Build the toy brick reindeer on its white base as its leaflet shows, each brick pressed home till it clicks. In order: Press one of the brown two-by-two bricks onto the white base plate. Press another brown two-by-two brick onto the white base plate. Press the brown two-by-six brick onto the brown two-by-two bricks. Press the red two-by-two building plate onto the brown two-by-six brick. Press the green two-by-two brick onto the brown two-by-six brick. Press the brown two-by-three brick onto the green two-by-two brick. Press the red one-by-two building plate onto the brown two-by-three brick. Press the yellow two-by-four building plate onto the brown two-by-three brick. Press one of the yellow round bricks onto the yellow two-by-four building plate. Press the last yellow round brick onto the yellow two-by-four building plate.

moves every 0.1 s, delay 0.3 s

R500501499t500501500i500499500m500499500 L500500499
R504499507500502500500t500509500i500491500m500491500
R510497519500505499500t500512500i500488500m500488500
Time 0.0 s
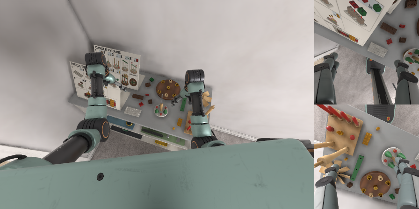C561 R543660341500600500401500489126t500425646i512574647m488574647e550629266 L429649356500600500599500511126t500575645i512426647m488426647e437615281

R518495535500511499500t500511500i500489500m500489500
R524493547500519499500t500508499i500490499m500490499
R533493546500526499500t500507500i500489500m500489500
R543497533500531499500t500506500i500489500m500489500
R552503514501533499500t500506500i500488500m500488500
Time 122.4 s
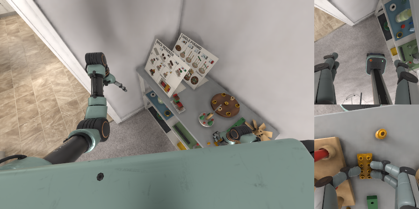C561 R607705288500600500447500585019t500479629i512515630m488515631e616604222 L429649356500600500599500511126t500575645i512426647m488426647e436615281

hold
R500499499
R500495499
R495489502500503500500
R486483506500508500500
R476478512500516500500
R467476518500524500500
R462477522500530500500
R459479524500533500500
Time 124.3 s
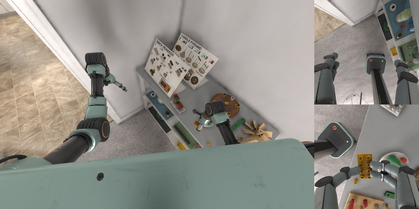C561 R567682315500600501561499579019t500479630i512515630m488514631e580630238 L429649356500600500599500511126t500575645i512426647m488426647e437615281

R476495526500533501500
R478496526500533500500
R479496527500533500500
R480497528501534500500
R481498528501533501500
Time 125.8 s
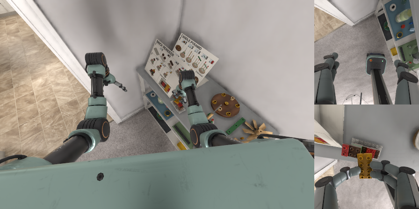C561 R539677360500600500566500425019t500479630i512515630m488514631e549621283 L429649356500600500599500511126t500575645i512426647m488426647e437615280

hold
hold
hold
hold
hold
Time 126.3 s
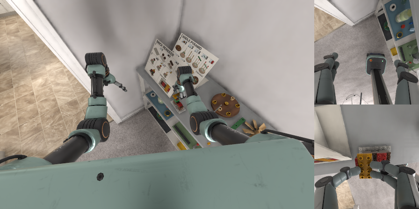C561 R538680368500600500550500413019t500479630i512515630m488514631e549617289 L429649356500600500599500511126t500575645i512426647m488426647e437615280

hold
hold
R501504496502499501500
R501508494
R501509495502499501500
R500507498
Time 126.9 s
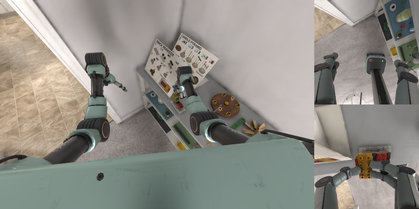C561 R538680368500600501550501414019t500479630i512515630m488514631e549618289 L429649356500600500599500511126t500575645i512426647m488426647e437615280

R500506499
R500505499
R500505499
R501507499
R501509499
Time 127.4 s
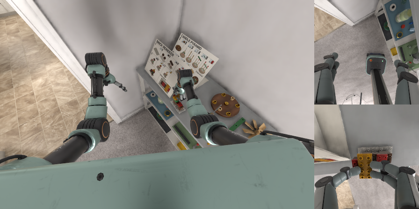C561 R538683367499600503551503414018t500479630i512515630m488514631e550619287 L429649356500600500599500511126t500575645i512426647m488426647e437615280

R500511499
R500510499
hold
hold
R501503499t500507497i500495498m500494498
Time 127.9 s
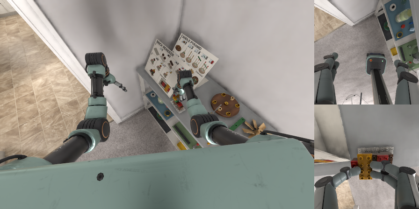C561 R538685368499600503551504414019t500479629i512515630m488515630e550619288 L429649357500600500599500511126t500575645i512426647m488426647e437615281

R500499499500500500500t500502499i500498499m500498499
R500495501498500500500t500499500i500501500m500501500
R499491501497500499500
R499491501
R499494499t500501500i500502500m500503500
Ri500502500
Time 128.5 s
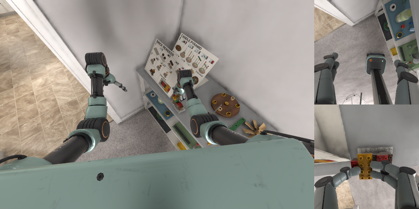C561 R538683368499600501551501414020t500479629i512515630m488515630e549618288 L429649356500600500599500511126t500575645i512426647m488426647e436615280

R500499499
Rt500501500
Rt500506500i500495500m500495500
Ri500495500m500495500
Ri500495500
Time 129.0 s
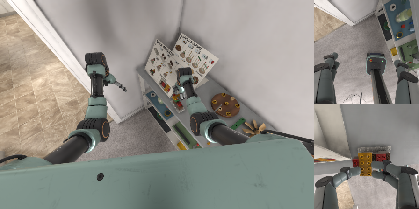C561 R538681368500600501551501414021t500480629i512518630m488518630e549617289 L429649356500600500599500511126t500575645i512426647m488426647e437615280

Rt500503500i500495500m500495500
Rt500503500i500497500
hold
Rt500499500m500499500
Rt500502499i500497499m500497499
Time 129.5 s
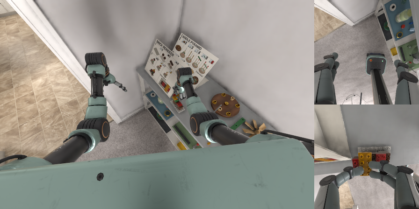C561 R538681368500600501551501414008t500486629i512511631m488511630e549617289 L429649356500600500599500511126t500575645i512426647m488426647e437615280

R500502499t500499500i500499500m500499500
R500504499t500503499i500498499m500498499
R500506499t500501501i500501501m500501501
R500507499
R501506499
R501506499
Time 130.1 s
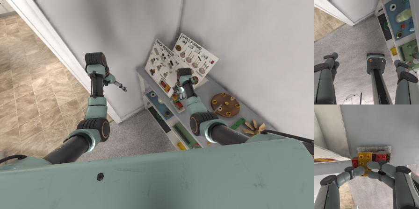C561 R538683368500600501551501414003t500489629i512509630m488509630e549617289 L429649356500600500599500511126t500575645i512426647m488426647e437615280

R500505499
R500507499
hold
R500507499
R500507499499500500500
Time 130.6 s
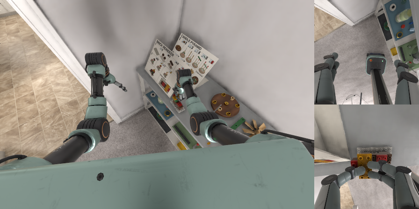C561 R538684368500600501551501414004t500489629i512510630m488510630e549617290 L429649356500600500599500511126t500575645i512426647m488426647e437615281

hold
Ri500501501
R501503499t500500501
R501496499500500500500
R501488499
R500481499501500500500
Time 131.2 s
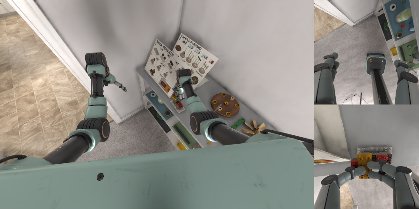C561 R538685369500600500551500414004t500489629i512510630m488510630e549617291 L429649357500600500599500511126t500575645i512426647m488426647e437615281

R504480493501497500500
R511482485501492500500
R521489472501485500500
R527498459502479499500
R531506448501476499500t500492500i500508500m500508500
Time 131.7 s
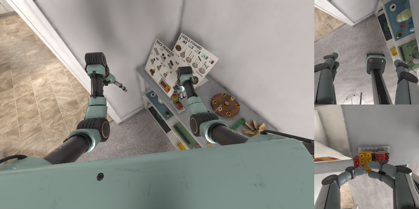C561 R539677367500600501553501415004t500489630i512510631m488510631e550620286 L429649356500600500599500511126t500575645i512426647m488426647e437615280

R531510443501476499500t500483501i500516500m500516500
R530512442500477499500t500483500i500516500m500516500
R528513441500479499500i500512500m500512500
R529513442500480499500
R529513442499481499500
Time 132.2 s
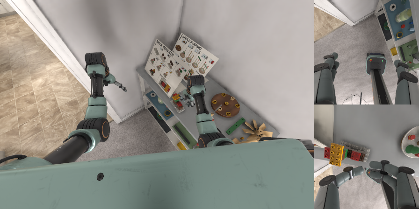C561 R553678344500600504581502441024t500479630i512520631m488519631e563631260 L429649356500600500599500511126t500575645i512426647m488426647e436615281

R530512443499482499500t500499500
R531513443498483500500
R533513444498484500500
R535513445498485500500
R534513450498486500500
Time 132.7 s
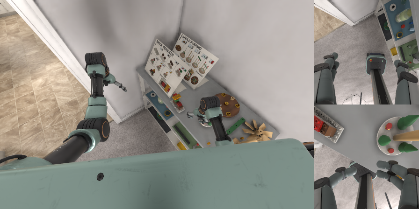C561 R568683315501600504596501471041t500470630i512528631m488528631e585627233 L429649356500600500599500511126t500575645i512426647m488426647e436615281

R531513457498488500500
R527514466499491500500
R520516477499495500500
R512514487
R505507494
